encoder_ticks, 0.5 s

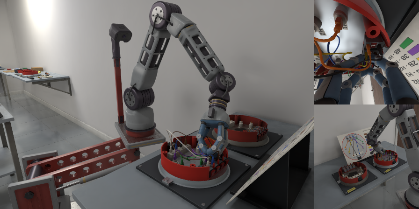R joints 65 22 119 -61 45 42, 395 -529 79, -47 -43 -77, 54 -83 14, 6, tips 19 -12 145, 18 10 148, -18 5 147, -18 -3 146. Torso joints 285. Base. Camera 23 -1037 414, 34 90 -27, 93 -36 -2
2784,2294,3397,1359,2558,2524,6,19,-12,145,18,10,148,-18,5,147,-18,-3,146,285,0,0,2048

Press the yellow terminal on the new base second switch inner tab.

2786,2296,3396,1358,2557,2524,15,19,-12,145,18,16,145,-18,-47,93,-18,47,93,285,0,0,2048
